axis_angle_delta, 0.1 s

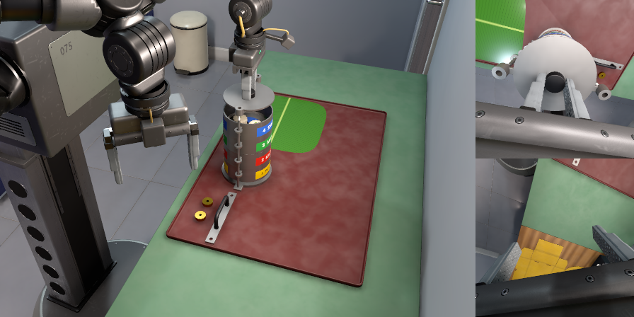R 441 -240 361, 0 0 -100, 76 65 0, 110. L 427 186 261, 0 1 -100, 11 -99 -1, 29. Base. Camera 789 -718 867, -30 70 -64, 92 40 1

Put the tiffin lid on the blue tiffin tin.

left position: 0.0 0.0 -0.8; gripper: 0.0
base: 0.0 0.0 0.0
